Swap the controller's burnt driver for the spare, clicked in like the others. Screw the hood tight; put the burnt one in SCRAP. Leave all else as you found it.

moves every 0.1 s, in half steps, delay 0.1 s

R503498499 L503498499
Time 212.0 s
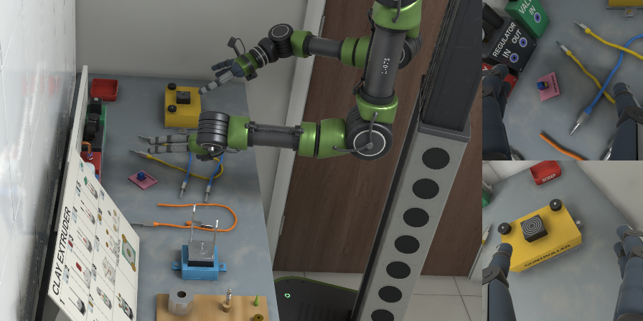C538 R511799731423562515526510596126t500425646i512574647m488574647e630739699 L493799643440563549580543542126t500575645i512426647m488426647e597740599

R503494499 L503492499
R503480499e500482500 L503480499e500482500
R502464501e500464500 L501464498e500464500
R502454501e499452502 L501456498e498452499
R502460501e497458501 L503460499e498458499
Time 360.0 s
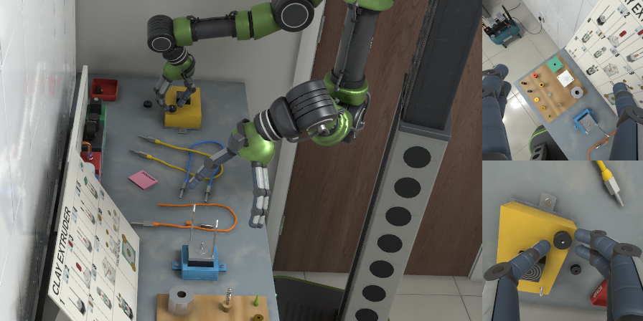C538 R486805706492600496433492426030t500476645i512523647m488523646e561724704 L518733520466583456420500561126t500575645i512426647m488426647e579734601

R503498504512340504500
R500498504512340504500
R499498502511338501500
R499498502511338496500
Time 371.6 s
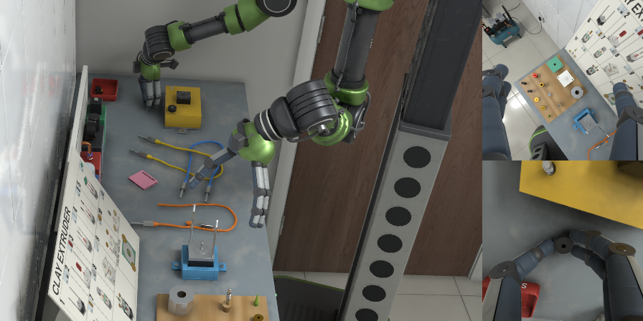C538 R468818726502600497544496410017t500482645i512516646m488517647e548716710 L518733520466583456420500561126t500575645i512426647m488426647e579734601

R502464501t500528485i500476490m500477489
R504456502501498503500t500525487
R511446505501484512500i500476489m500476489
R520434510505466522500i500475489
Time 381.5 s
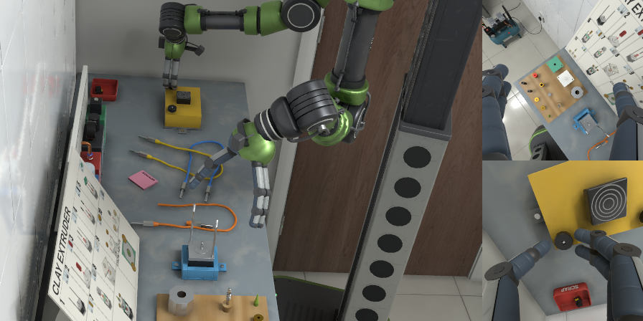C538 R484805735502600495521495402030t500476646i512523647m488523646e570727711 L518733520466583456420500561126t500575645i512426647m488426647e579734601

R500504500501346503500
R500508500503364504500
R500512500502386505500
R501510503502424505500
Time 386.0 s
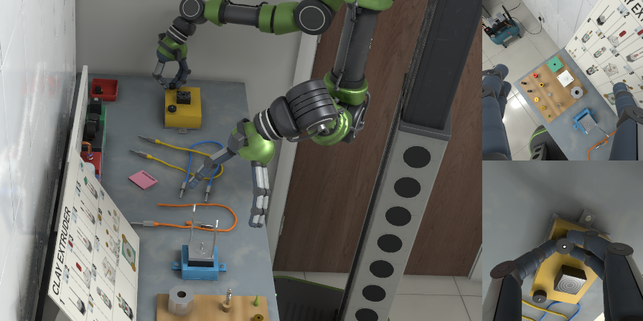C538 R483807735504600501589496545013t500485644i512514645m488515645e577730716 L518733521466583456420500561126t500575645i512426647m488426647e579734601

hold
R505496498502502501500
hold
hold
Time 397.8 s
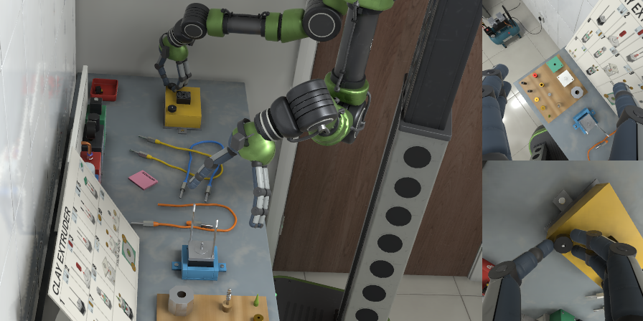C538 R484807735502600498581497441018t500481646i512517647m488517647e579731712 L518733520466583456420500561126t500575645i512426647m488426647e579734601

R503498504500596500500t500519491i500487494m500485494
R503498504500624500500t500533480i500475487m500473487
R504498504500644500500t500540472i500469483m500468482
R505496503503654499500t500540471i500469482m500467481
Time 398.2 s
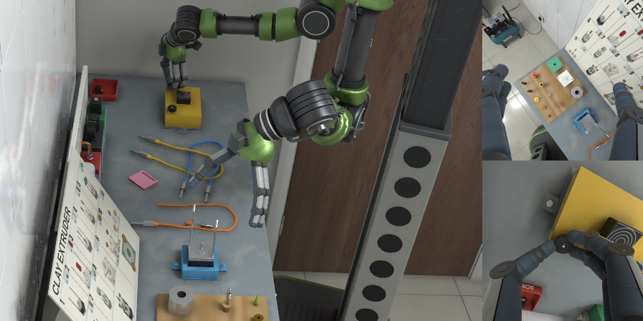C538 R484808735501600495537495407013t500484644i512514645m488515645e573729711 L518733521466583456420500561126t500575645i512426647m488426647e579734601

R506496501503658499500t500539472m500466481
R504494500503658499500t500538473i500469482
R505494498503658499500m500466480
R505494498501658498500i500469483
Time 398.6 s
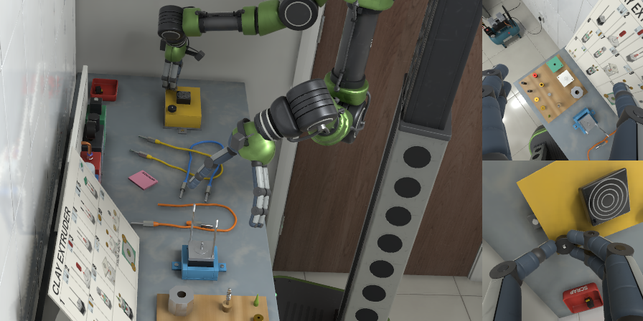C538 R484808735497600496447495416012t500485643i512514645m488515645e559723713 L518732520466583456420500561126t500575645i512426647m488426647e579734601

R505494498501660498500
R505494498499660497500
R504494497499660497500
R504494497499658497500
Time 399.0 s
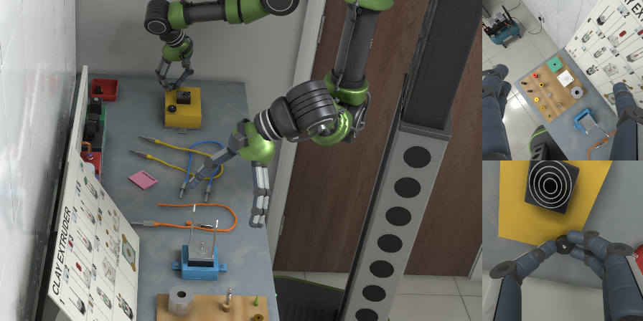C538 R484808735495600500404495474012t500485643i512514645m488515645e548716717 L518733520466583456420500561126t500575645i512426647m488426647e579734601

R504494497497658496500
R501494498496660498500
R501494498496660498500
R501494498498660499500
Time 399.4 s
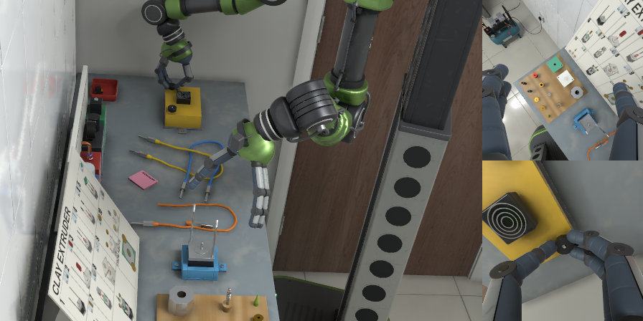C538 R484808734497600503416495554012t500485643i512514645m488515645e547714722 L518733520466583456420500561126t500575645i512426647m488426647e579734601

R501494498497660501500
R500494500497660501500
R500494500496660503500
R500496500496656503500
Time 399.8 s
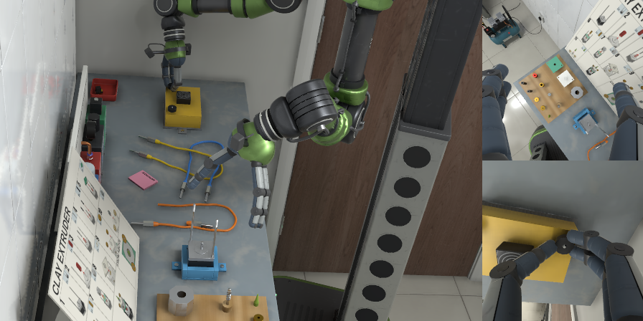C538 R484808734500600505484495599012t500485643i512514645m488515645e558721723 L518733520466583456420500561126t500575645i512426647m488426647e579734601

R502496501496640503500
R504496502496614503500
R504496502496576503500
hold
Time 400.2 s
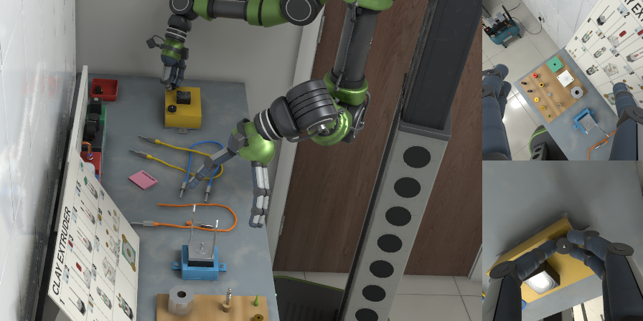C538 R484808734503600503547496588012t500485643i512514645m488514645e568726720 L518733520466583456420500561126t500575645i512426647m488426647e579734601

R502496501498520504500
hold
hold
hold
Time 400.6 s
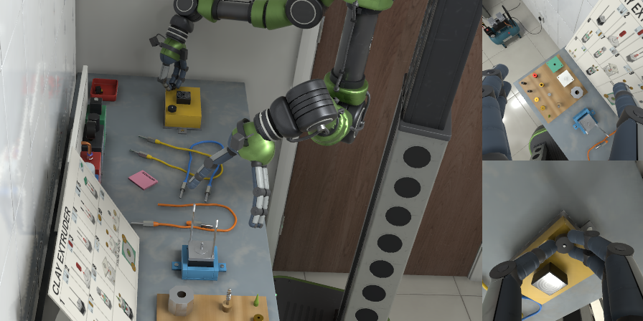C538 R484808734503600503554496584012t500485643i512514645m488514645e570727720 L518733520466583456420500561126t500575645i512426647m488426647e579734601

R503496504501536503500
R503496504501564503500
R501496503499566502500
R502496501499544502500
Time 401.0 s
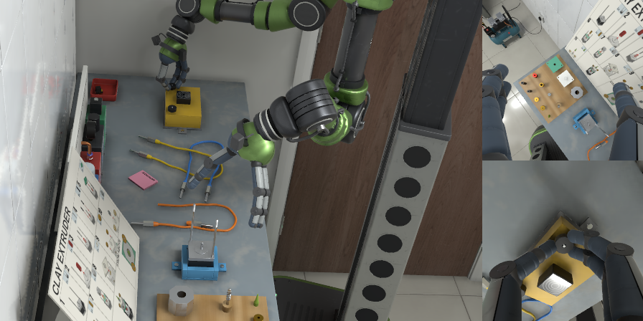C538 R483808734503600502571496570012t500485643i512514645m488514645e573728718 L518733520466583456420500561126t500575645i512426647m488426647e579734601

hold
hold
R504496502t500538474i500468481
hold
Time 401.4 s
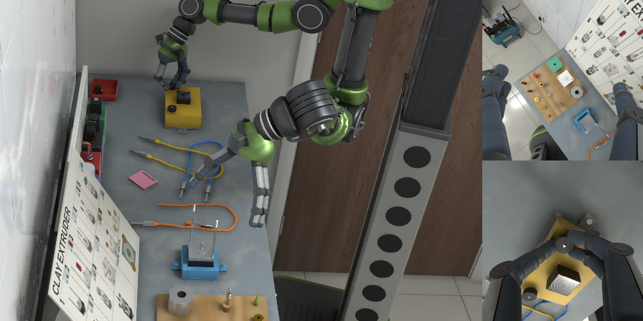C538 R483808734504600502577496564012t500485643i512514645m488514645e574729717 L518733520466583456420500561126t500575645i512426647m488426647e579734601

R504496502501508503500
R503496504501538503500
R503496504499566502500
R503496504499564502500
R504496502499544502500
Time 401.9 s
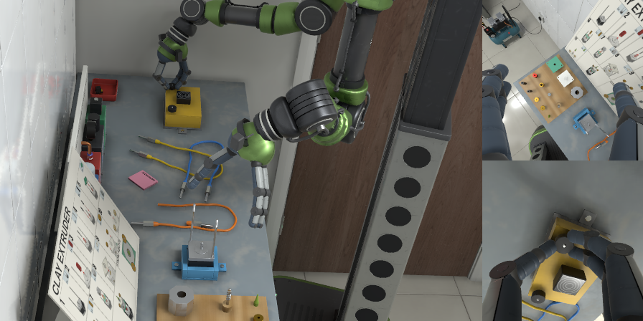C538 R483808735504600501589496545012t500485643i512514645m488514645e577730716 L518733520466583456420500561126t500575645i512426647m488426647e579734601

hold
R504496502
hold
hold
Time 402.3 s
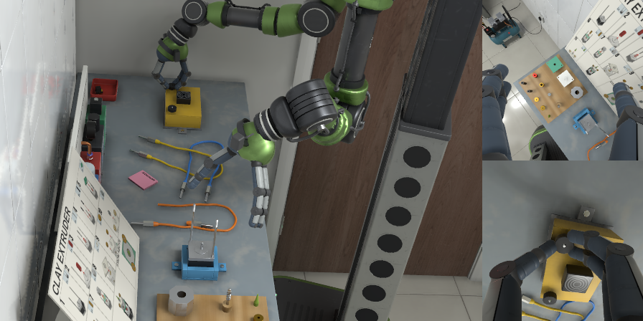C538 R483808735504600501593496537012t500485643i512514645m488514645e578730716 L518733520466583456420500561126t500575645i512426647m488426647e579734601

R504496502502538501500
R503496504502566501500
R503496504501568503500
hold
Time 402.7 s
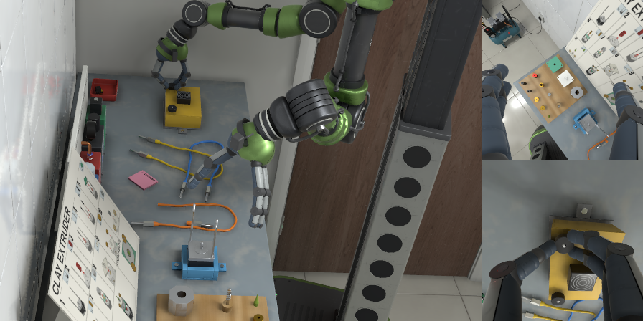C538 R483808735504600500599496512012t500485643i512514645m488514645e579730714 L518733520466583456420500561126t500575645i512426647m488426647e579734601

hold
hold
hold
hold
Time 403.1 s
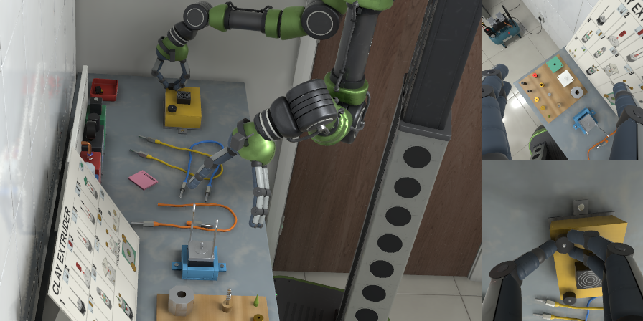C538 R483808735504600500600496507012t500485643i512514645m488514645e580731714 L518733520466583456420500561126t500575645i512426647m488426647e579734601

R504494502500500500500t500530483i500475488m500474487
R504490502500492500500t500511496i500491497m500490497
R504488502500472500500t500499500i500501500m500501500
R502484501499446502500t500498500i500502500m500502500
R502484501499410502500t500498499i500503499m500504499
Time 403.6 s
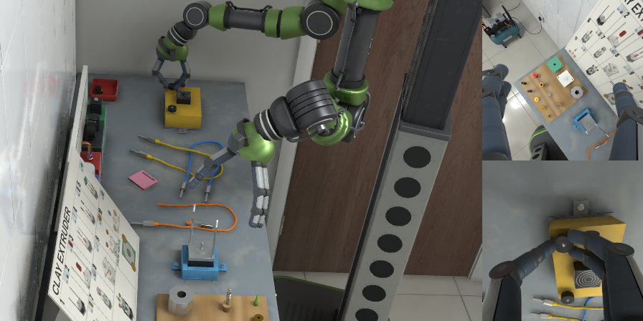C538 R484807735505600500598495519017t500481644i512516646m488515646e579730714 L518733520466583456420500561126t500575645i512426647m488426647e579734601

R501486498499380502500t500499499i500503500m500503500
R501494498499360502500m500503500
R499502497499354502500
R500506500496366503500t500499501i500503501m500503501
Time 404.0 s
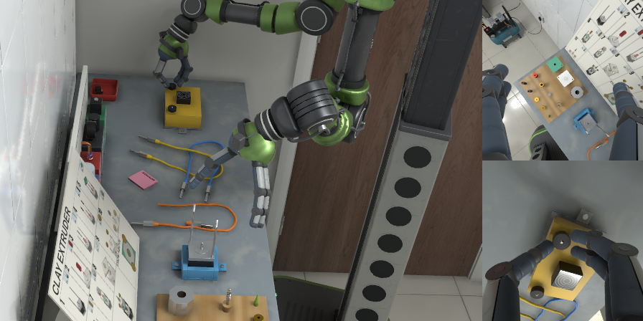C538 R484806735504600503572495569021t500480643i512518645m488518645e572728718 L518732520466583456420500561126t500575645i512426647m488426647e579734601

R500510500496390503500t500498502i500503501m500504501
R503508499497426501500t500497502i500503501m500504501
hold
Rt500498500i500502500
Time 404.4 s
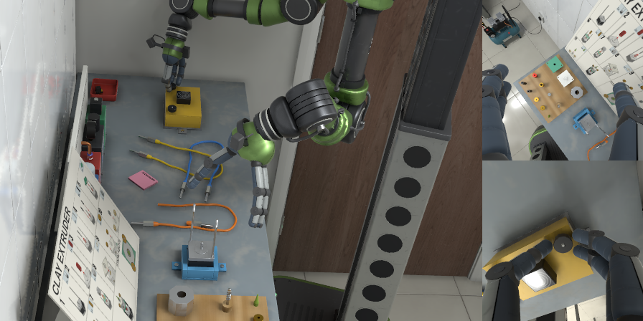C538 R484807735501600503524496597026t500478645i512521646m488521646e565724722 L518733521466583456420500561126t500575645i512426647m488426647e579734601

Rm500501500
Rt500499500
Ri500501500
Rm500501500
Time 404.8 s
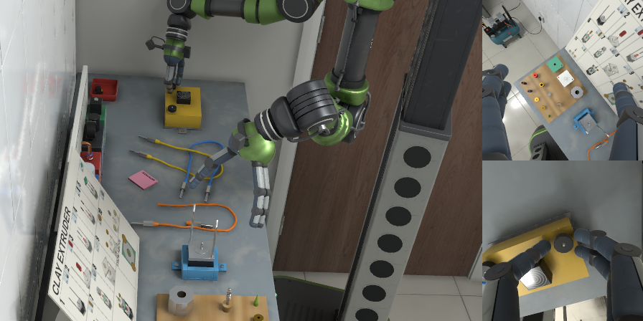C538 R484807735501600503520496598030t500476645i512523646m488523646e564724722 L518733520466583456420500561126t500575645i512426647m488426647e579734601

hold
R500498500
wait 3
Rt500504500i500496500m500496500
R502498501499502502500t500505500i500495500
R502498501499504502500m500496500
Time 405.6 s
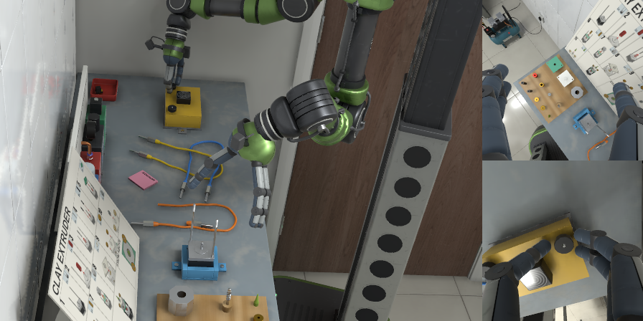C538 R483807735501600503520497598023t500479645i512520646m488520646e564724722 L518733520466583456420500561126t500575645i512426647m488426647e579734601

R502498501499510502500t500505500i500495500m500496500
R502498501500528500500t500505500i500495500m500496500
R502498501500552500500t500504500m500496500
R502498501500570500500t500508497i500495498m500495498
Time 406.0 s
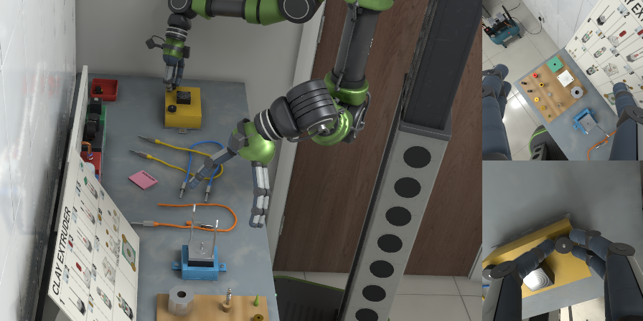C538 R483807735501600503532497595018t500482646i512516647m488518647e566725721 L518733520466583456420500561126t500575645i512426647m488426647e579734601

R502498501500574500500t500525487i500482492m500481492
R502498501500558500500t500537475i500472485m500471485
R502498501t500535477i500473486
Rt500534478m500471485
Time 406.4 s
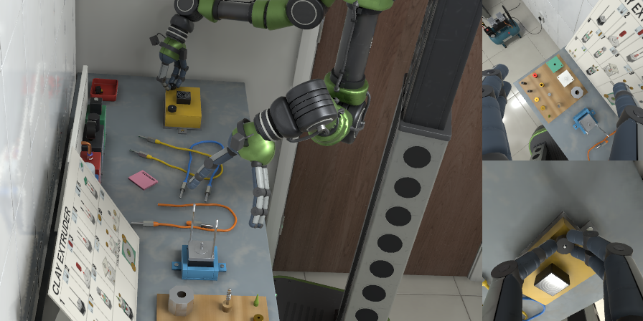C538 R483808735503600503561496579012t500486643i512513645m488517646e571727719 L518733520466583456420500561126t500575645i512426647m488426647e579734601

Rt500536475i500471484m500467483
Rt500538473i500469483m500466481
hold
Rt500530481i500476488m500473487
Rt500511495i500492497m500490497
R504494500t500499500i500501500m500501500
R504492500t500498500i500502500m500502500
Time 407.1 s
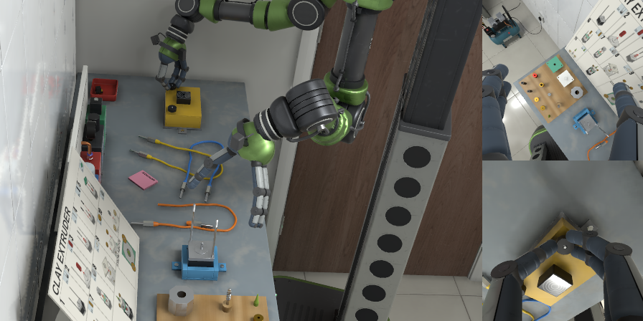C538 R483807735502600503562496578014t500484644i512513646m488517646e571727719 L518732520466583456420500561126t500575645i512426647m488426647e579734601

R505490498t500498500i500503500m500503500
R505486498t500497500i500504500m500504500
R504480500t500493500i500509500m500506500
R503472499t500493501i500510500
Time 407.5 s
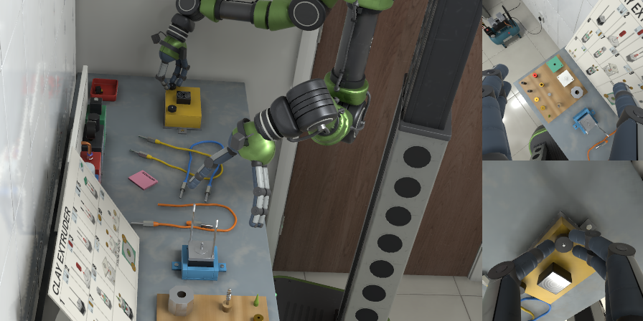C538 R483806735502600503562497578023t500480644i512518646m488522646e572728719 L518732520466583456420500561126t500575645i512426647m488426647e579734601

R503462499501498503500i500507500
R507446495501494507500
R515428487502484514500i500500501
R525410477504472524500
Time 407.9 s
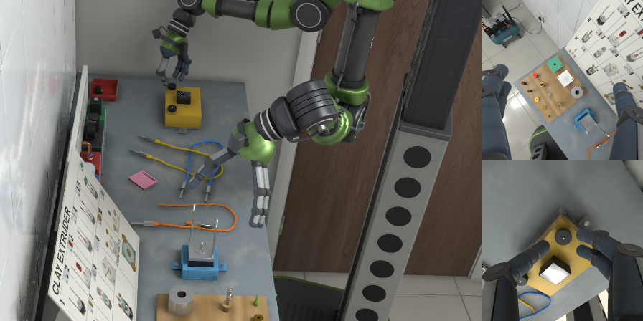C538 R484798734499600503560498580033t500475645i512525646m488525646e576729717 L518733520466583456420500561126t500575645i512426647m488426647e579734601

R534402468505464531500
R529424472505468527500
R520454483
R508480493
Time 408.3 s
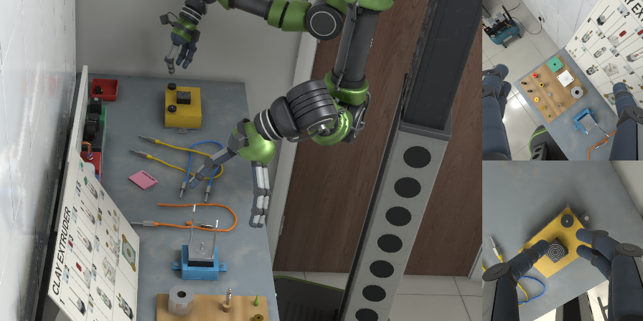C538 R487787730486599504547503588033t500475645i512525647m488525646e586732714 L518732520466583456420500561126t500575645i512426647m488426647e579734601

R503494499
hold
hold
R524482478506476523500t500495501i500505500m500505501
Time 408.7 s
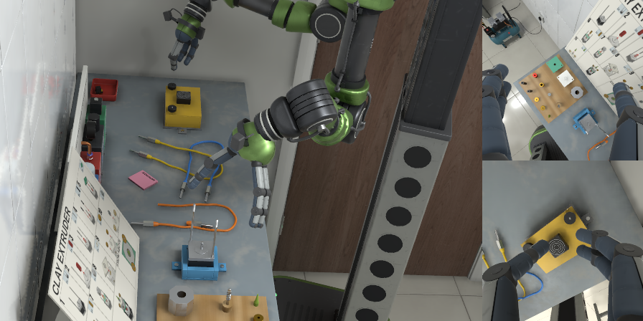C538 R488786730484599504545504589033t500475645i512525647m488525646e586732714 L518733520466583456420500561126t500575645i512426647m488426647e579734601

R546468458514452543500t500486501i500513500m500513501
R556464445521442553500t500479500i500521500m500521500
R552472450522446549500t500474500i500526500m500526500
R535484466515464532500t500473499i500528499m500528499
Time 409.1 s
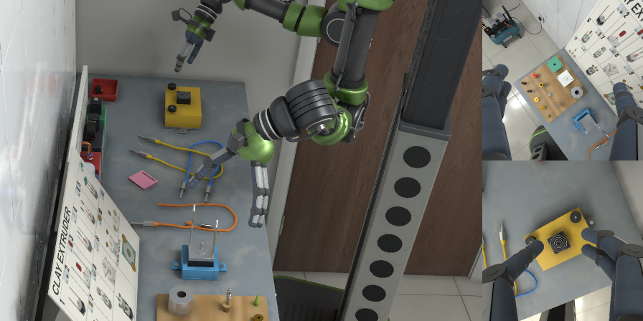C538 R493782724464593506524503597062t500460646i512539647m488539647e601734708 L518732520466583456420500561126t500575645i512426647m488426647e579734601

R518494482509480518500i500520499
hold
hold
R502500501t500498500
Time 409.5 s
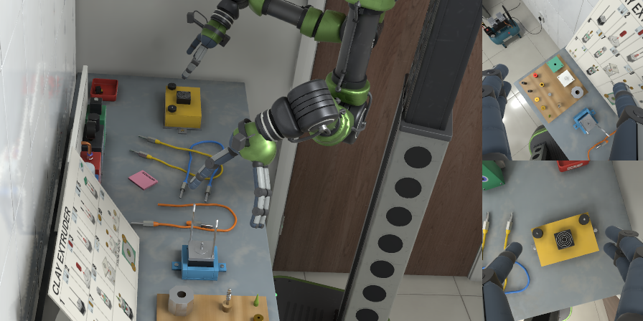C538 R495780721453588506512500599107t500437645i512562647m488562646e605733707 L518733520466583456420500561126t500575645i512426647m488426647e579734601

hold
hold
hold
R504498500
